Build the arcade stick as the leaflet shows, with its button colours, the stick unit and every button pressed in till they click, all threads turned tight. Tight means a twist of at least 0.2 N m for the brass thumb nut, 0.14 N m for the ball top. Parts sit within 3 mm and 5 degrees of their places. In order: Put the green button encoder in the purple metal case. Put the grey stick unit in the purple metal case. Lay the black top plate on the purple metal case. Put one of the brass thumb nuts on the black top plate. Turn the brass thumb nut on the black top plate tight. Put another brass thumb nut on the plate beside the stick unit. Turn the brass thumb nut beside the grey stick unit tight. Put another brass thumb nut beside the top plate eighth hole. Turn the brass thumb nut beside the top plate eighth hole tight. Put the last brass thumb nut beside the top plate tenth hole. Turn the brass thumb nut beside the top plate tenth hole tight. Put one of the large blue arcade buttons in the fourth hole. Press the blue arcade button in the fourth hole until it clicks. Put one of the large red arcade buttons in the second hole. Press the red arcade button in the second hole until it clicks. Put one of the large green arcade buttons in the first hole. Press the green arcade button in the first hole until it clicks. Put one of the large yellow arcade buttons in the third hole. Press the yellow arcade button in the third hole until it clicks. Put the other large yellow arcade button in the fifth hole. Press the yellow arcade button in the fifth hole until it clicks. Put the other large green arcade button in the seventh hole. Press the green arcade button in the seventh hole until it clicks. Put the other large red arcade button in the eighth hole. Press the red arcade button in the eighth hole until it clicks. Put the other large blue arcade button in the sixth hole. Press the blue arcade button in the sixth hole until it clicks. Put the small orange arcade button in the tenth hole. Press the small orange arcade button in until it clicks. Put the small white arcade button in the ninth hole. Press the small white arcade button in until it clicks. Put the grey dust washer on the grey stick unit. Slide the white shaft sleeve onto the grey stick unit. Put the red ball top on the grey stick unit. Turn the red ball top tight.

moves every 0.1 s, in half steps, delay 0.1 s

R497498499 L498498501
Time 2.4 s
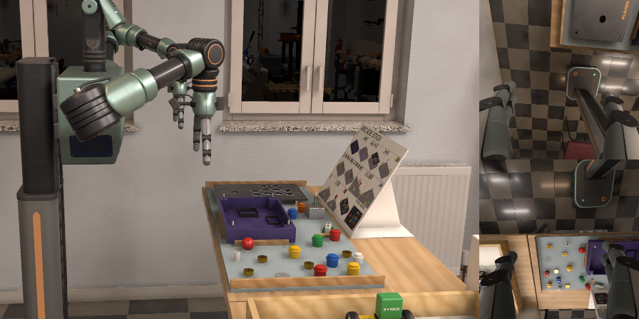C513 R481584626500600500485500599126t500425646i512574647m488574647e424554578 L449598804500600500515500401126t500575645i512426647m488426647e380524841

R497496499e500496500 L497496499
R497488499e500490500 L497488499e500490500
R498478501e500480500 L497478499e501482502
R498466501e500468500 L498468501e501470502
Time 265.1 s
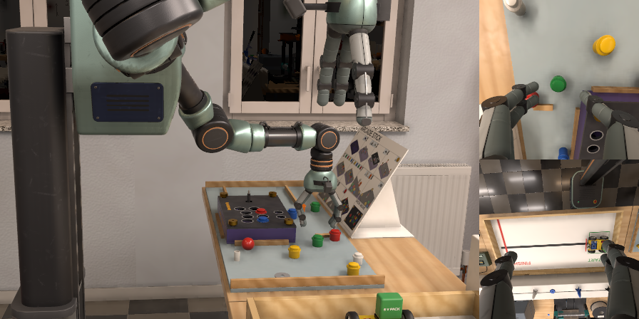C513 R534527450500600500489500599126t500425646i512574647m488574647e476497403 L557640668500600500401500490063t500541645i512461647m488461646e483572639

hold
L497498499
hold
hold
hold
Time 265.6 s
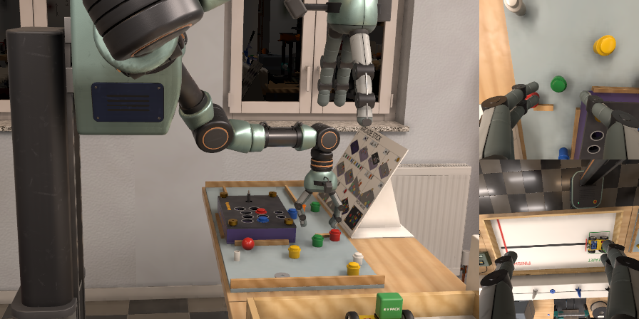C513 R535527450500600500489500599126t500425646i512574647m488574647e476497403 L557640668500600500401500490063t500541645i512461647m488461646e483572639

hold
hold
L498500501
hold
hold
L498498501
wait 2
L496516500t500492500i500508499m500508500
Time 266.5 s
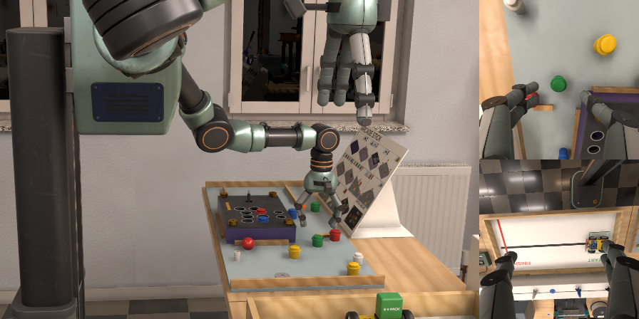C513 R535527450500600500489500599126t500425646i512574647m488574647e476497403 L557641668500600500401500490063t500541645i512461647m488461646e484572639

L496536500t500488500i500512499m500512500
L496548497t500488500i500512500m500512500
L499542498t500488500i500512500m500512500
L497530499t500488500i500512500m500512500
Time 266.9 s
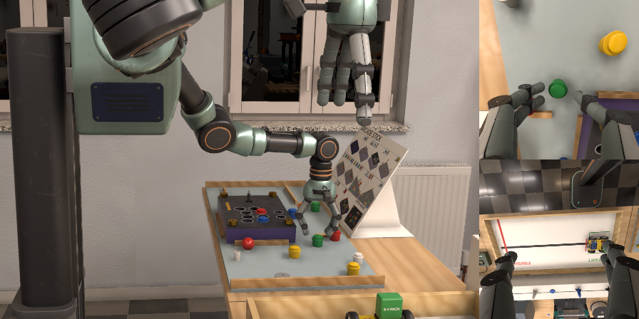C513 R535527450500600500489500599126t500425646i512574647m488574647e476497403 L557648668500600500401500490041t500530645i512472647m488471647e485572638

L498516501t500498500i500501500m500501500
Lt500495499i500504499m500504499
Lt500492497i500506498m500506498
Lt500489497i500509498m500509498
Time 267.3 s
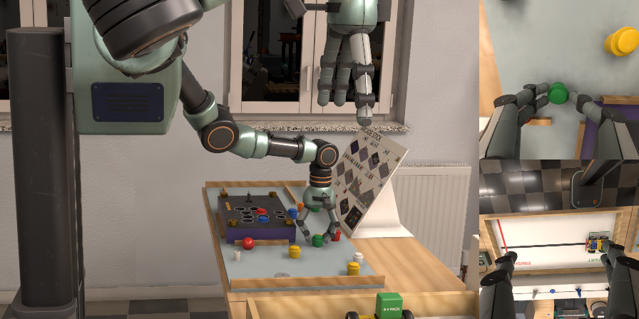C513 R535527450500600500489500599126t500425646i512574647m488574647e476497403 L557651668500600500401500490029t500523645i512478646m488477646e487571637

hold
Lt500490497i500508498m500508498
hold
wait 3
L495478503
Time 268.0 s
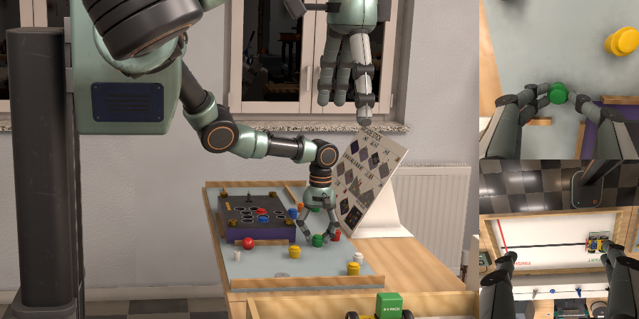C513 R535527450500600500489500599126t500425646i512574647m488574647e476497403 L557651668500600500401500490026t500522645i512479646m488479646e487571637

L490456508
L478434519
L465426531
L446428548
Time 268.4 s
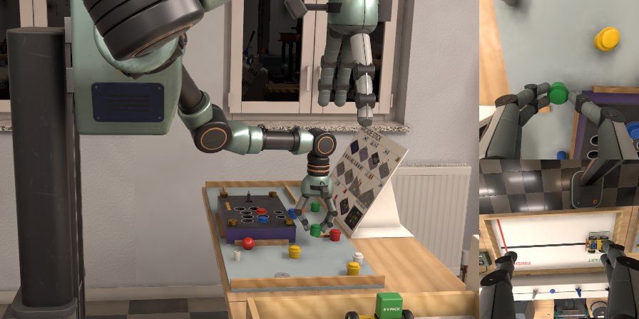C513 R535527450500600500489500599126t500425646i512574647m488574647e476497403 L554642670500600500401500490026t500522645i512479646m488479646e482572639

L432440563
L417464578
L413486582
L412500581497498499500
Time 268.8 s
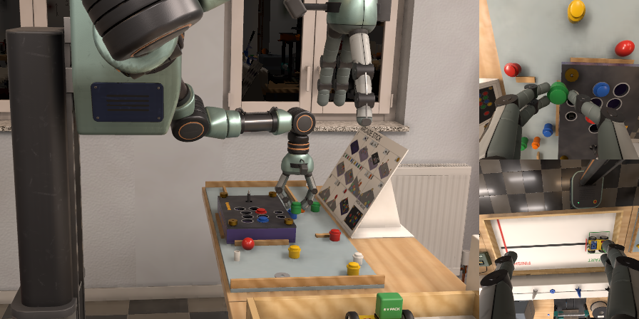C513 R535527450500600500489500599126t500425646i512574647m488574647e476497403 L540632684500600500401500490026t500522645i512479646m488479646e468568652

L412502581
L416502576500498500500
L422500570
L437504555
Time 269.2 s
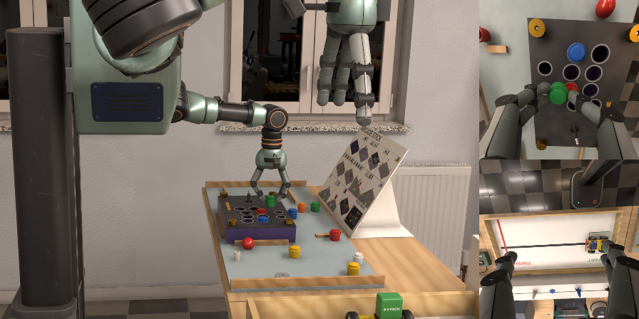C513 R534527450500600500489500599126t500425646i512574647m488574647e476497403 L523633699500600500401500489026t500522645i512479646m488479646e455559663

L448510547
L466518530
L481522515
L493516504
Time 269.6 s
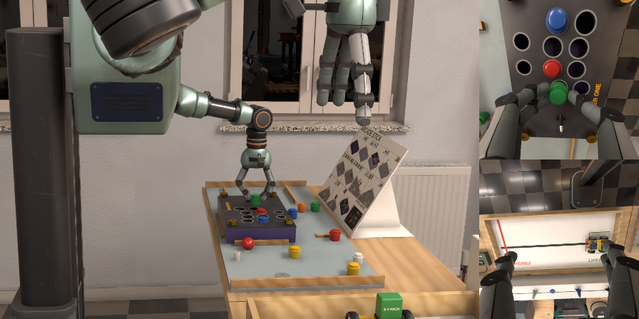C513 R534527450500600500489500599126t500425646i512574647m488574647e476497403 L514636708500600500401500488026t500522645i512479646m488479646e450554667

hold
hold
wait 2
L497498499
hold
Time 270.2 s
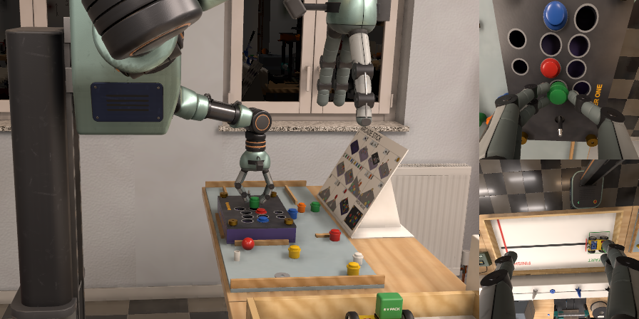C513 R534527450500600500489500599126t500425646i512574647m488574647e476497403 L514637708500600500401500488026t500522645i512479646m488479646e451555666

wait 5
L499496498
hold
hold
hold
L497502499
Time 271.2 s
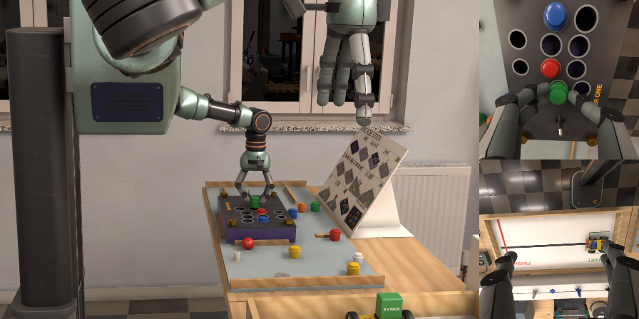C513 R535527450500600500489500599126t500425646i512574647m488574647e476497403 L514637708500600500401500489026t500522645i512479646m488479646e450555666

L499504498
L500506500
L499506503
L496506502
